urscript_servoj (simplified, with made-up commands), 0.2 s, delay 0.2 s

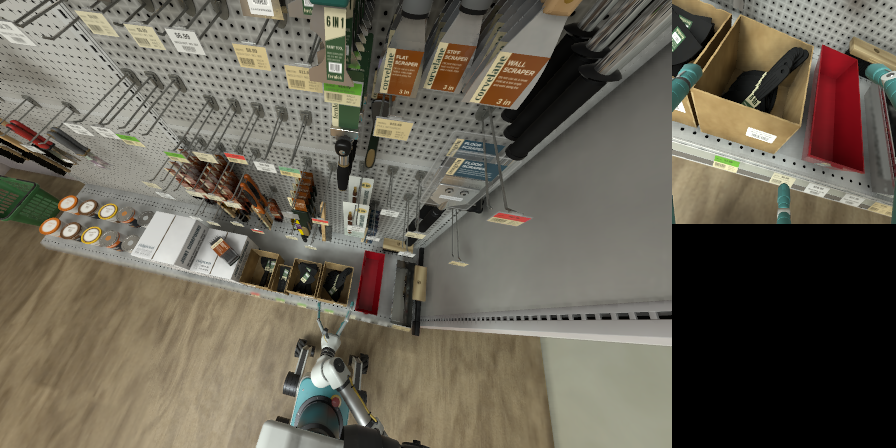R joints -2 15 -46 120 126 59 -21, 437 14 376, 81 -2 -59, -10 -99 -11, 175, tips 0 -96 200, 83 48 200, -83 48 200. Torso joints 86. Base. Head 12 66. Camera 389 9 1549, 39 9 -92, 21 -98 0
servoj([-0.0323, 0.2565, -0.8078, 2.0858, 2.1948, 1.0263, -0.3691])
rq_move(0)
set_thumb([0.000, -0.096, 0.200])
set_index([0.083, 0.048, 0.200])
set_middle([-0.083, 0.048, 0.200])
set_torso([0.086])
set_base([0.000, 0.000, 0.0000])
set_head([0.2129, 1.1570])

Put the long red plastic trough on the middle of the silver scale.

servoj([0.0654, 0.3219, -0.9146, 2.0843, 2.2210, 1.1334, -0.1486])
rq_move(19)
set_thumb([0.000, -0.085, 0.200])
set_index([0.074, 0.043, 0.200])
set_middle([-0.074, 0.043, 0.200])
set_base([0.000, 0.000, -0.0001])
